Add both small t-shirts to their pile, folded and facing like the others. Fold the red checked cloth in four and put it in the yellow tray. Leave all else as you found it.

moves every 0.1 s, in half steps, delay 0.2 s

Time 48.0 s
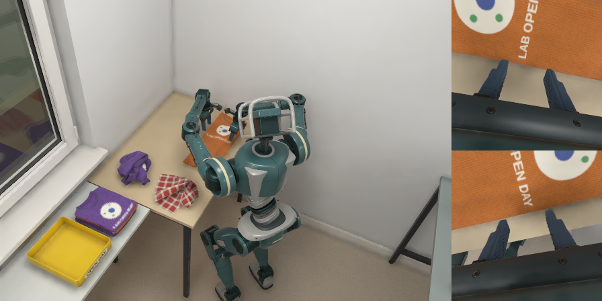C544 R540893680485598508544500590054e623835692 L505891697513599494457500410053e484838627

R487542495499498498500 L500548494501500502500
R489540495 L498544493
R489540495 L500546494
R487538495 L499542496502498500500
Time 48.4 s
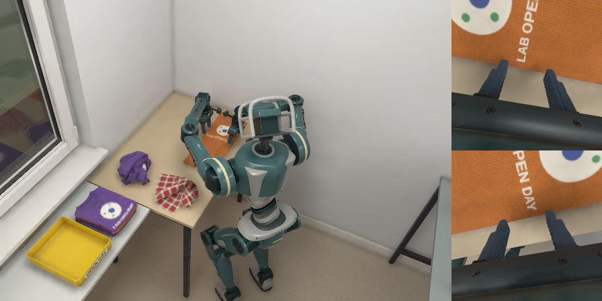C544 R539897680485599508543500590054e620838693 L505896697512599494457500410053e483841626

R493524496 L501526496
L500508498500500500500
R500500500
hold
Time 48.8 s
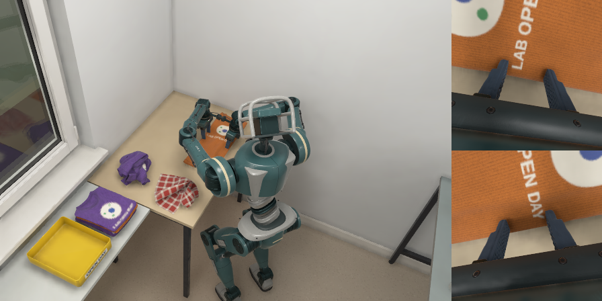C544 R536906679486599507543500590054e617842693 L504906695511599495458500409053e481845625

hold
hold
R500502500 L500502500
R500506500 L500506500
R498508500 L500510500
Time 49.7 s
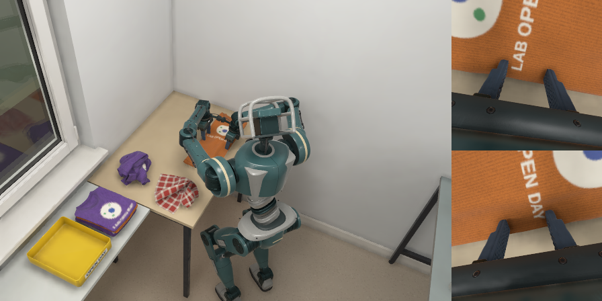C544 R536908678485599507543500590054e617843693 L505908695511599495457500410053e481847625

R498508500498500500494 L500510498500500500495
R498510500
R500510502500500498500 L500510500
R501508502
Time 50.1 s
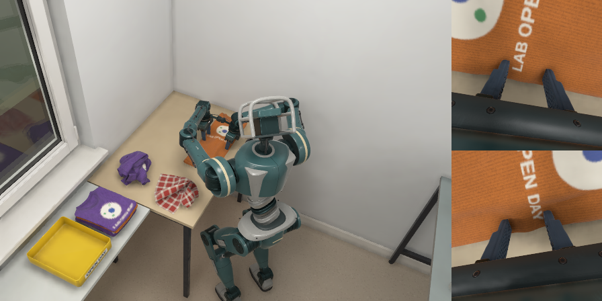C544 R536908678485599507543500590049e616843693 L505909695511599495457500410050e481847625

R501508502500500500494 L500510500498500500493
hold
hold
L500508500500500500500
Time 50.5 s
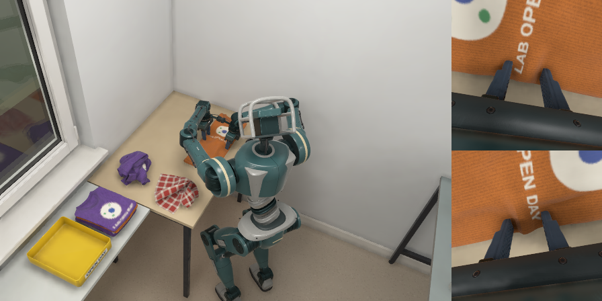C544 R536909679485599507543500590042e616844693 L505909695511599495457500410042e481847625

R500510502500500498493 L500508500500500500494
hold
R502508500 L500510498
hold
R501510502500500500495 L500510500498500500494
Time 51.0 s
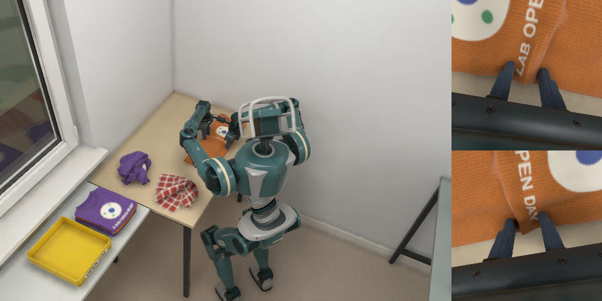C544 R535909679485599507543500590036e616844693 L505909695511599495457500410036e481847625

hold
hold
hold
R502508500499500498493 L500508498500500500493
hold
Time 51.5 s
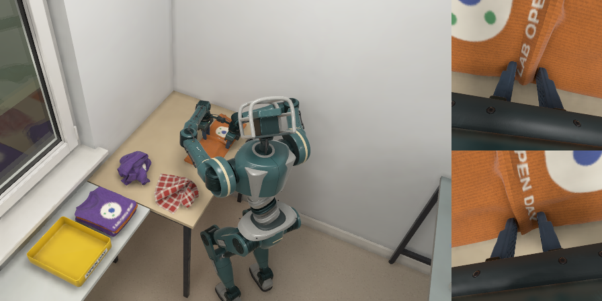C544 R535909679485599507542500591031e616844693 L505909695511599495457500410030e482847625

R501510502 L500510500
hold
R502510500500500498494 L500510500498500500494
hold
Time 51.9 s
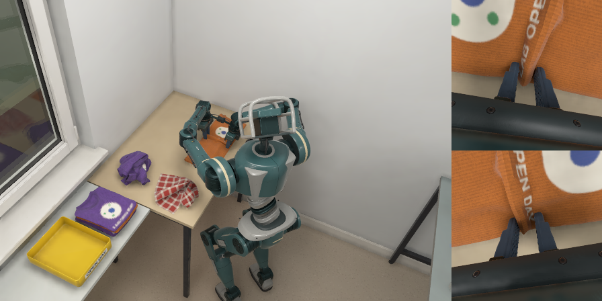C544 R535909679485599507542500591024e616844693 L505909695511599495457500410024e481847625

hold
hold
R502508500498502500493 L498510500500500500494
R502510500
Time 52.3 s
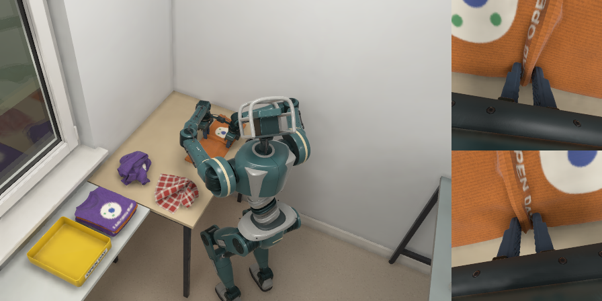C544 R535909679485599507542500591019e616844693 L505909695511599495457500410018e482847625

R501510502500500498494 L500510498498500500494
R501510502500500498494 L500510498498500500494
hold
L500510500
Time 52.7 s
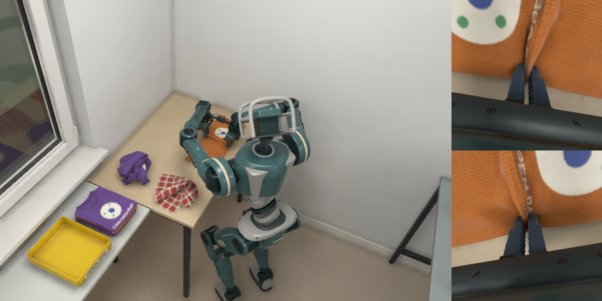C544 R535909679485599507543500590007e616844693 L505909695511599495457500410007e481847625

R502508500
hold
R501510502
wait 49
R502506500 L500506500
R502496500e500492498 L500498500e499492498
R501482502e500478498 L500484500e499476498
R501466502e500464500 L500466498e499464498
R500452500e500454500 L500452500e499454498
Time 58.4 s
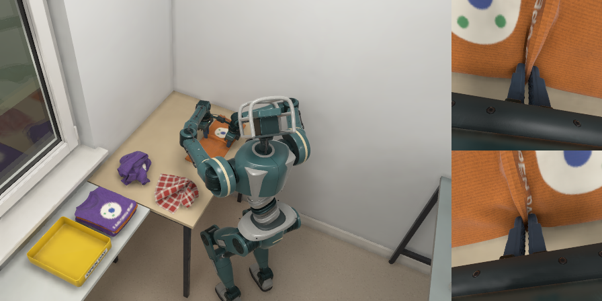C544 R536908679486599507543500590007e616843693 L505908695511599495457500410007e482847625

R500452500e502456500 L500452500e499458498
R500456500e500460500 L500454500e499460498
R500458500e500460500 L500458500e500458498
R500460500e500458500 L500458500e500458500
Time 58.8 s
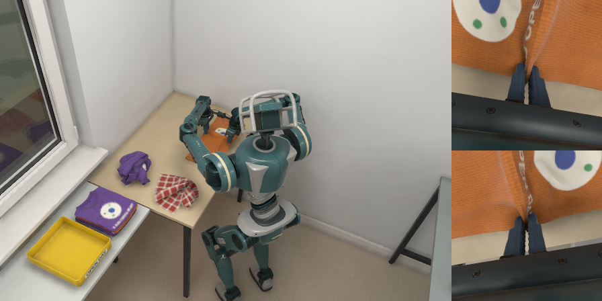C544 R536899679486599507543500590007e616834693 L505899695511599495457500410007e481838625

R500464500e500460500 L500464500e500462500
R500466500e500464500 L500466500e499464498
R500466500e500466500 L500466500e500466500
R500466500e500466500 L500466500e500466498
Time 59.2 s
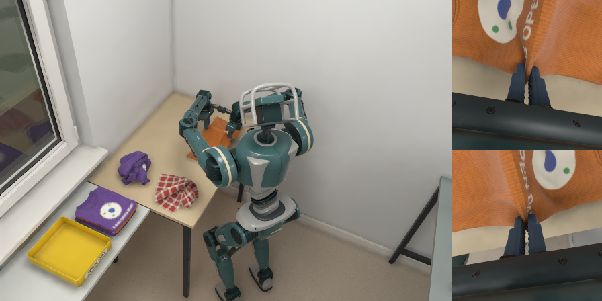C544 R536890679486599507543500590007e616825693 L505890695511599495457500410007e481829625

R500460500e500460500 L500460500e500462500
R500464500e500464500 L500466500e500464500
R500468500e500468500 L500468500e500466498
R500464500e500464500 L500464500e500464500
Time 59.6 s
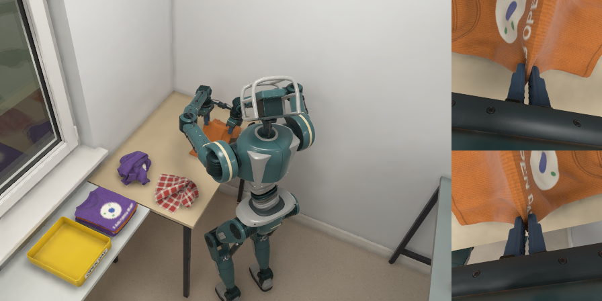C544 R536882679486599507543500590007e616817693 L505882695511599495457500410007e481821625

R500464500e500464500 L500464500e500464500
R500470498e500468500 L500470500e500470498
R500482500e500474500 L500482500e502474500
L500494500
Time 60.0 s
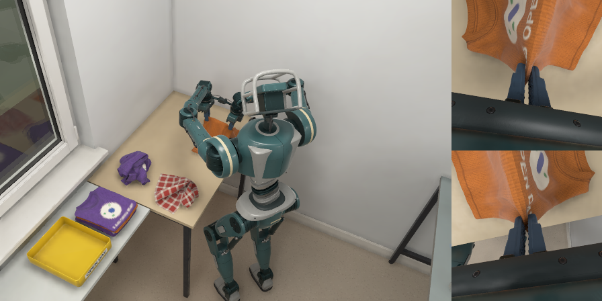C544 R536874679486599507543500590007e616810693 L505875695511599495457500410007e481814625

hold
L500500500
hold
hold
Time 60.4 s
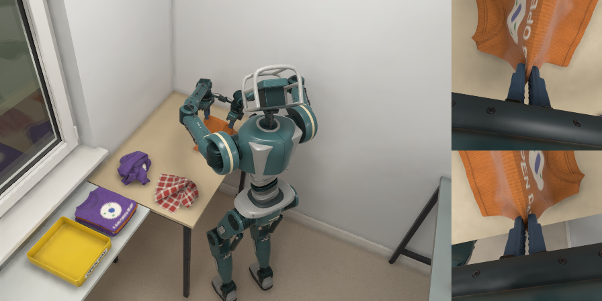C544 R536872679486599507543500590007e616807693 L505873695511599495457500410007e481810625

hold
R500472500 L500472500
R500446500 L500446500
R500436498 L500436500
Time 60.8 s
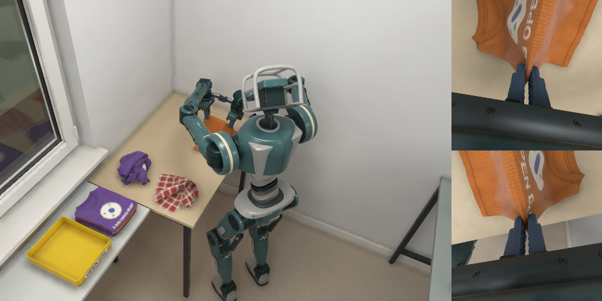C544 R536872679486599507543500590007e616807693 L505872695511599494457500410007e481810625

R500442498 L500442500
R500446500 L498446501
R500450502500498500500 L498450500500498500500
R500452502500488500500 L497452495500490500500
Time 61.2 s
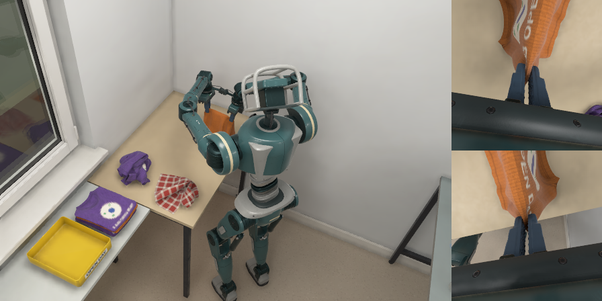C544 R536859679486599507543500590007e617801693 L505859695511599495457500410007e481805625

R497456503500480500500 L492456492500480500500
R496460507500476500500 L487460484500476498500e471472482
R496462509498474500500 L483462479500474498500e465472477
R495464511500474500500 L482464475498474500500e467482477
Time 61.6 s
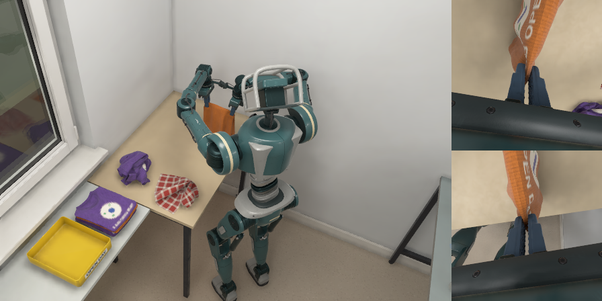C544 R536849679485599506533500594007e618797693 L504849694511599496467500406007e479800624

R493468511500474500500 L482468473498474500500e467484475
R493472513500474500500 L486472474500474500500e467488475
R493474511500474498500 L488474474500474500500e471486476
R491476510500474500500 L489476477500474500500
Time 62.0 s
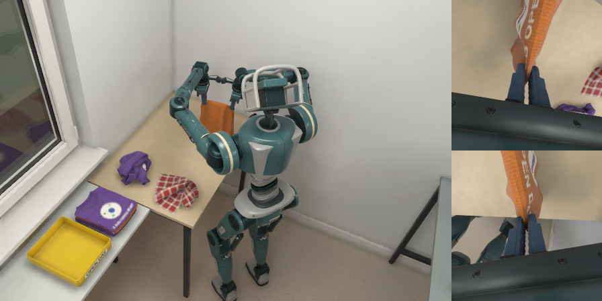C544 R534841681484599502514500599007e618794692 L500842688512599498486500401007e471795619

R491480510500474500500 L489480477498474500500
R491480510500474500500 L489480477498474500500
R489482510500474500500 L491482477500474500500
R487484509500474500500 L491482477500474500500
